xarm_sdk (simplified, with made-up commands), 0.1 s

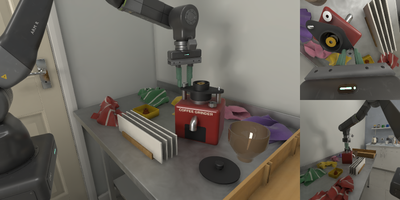R 656 25 203, 0 0 -100, -99 17 0, 26. Base. Camera 306 -564 396, 31 88 -35, 93 -36 -7
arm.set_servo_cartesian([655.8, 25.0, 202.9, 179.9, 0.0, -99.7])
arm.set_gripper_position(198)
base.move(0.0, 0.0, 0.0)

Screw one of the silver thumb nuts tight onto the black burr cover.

arm.set_servo_cartesian([655.9, 24.8, 202.1, 179.9, -0.1, -128.2])
arm.set_gripper_position(123)
base.move(0.1, 0.0, 0.0)
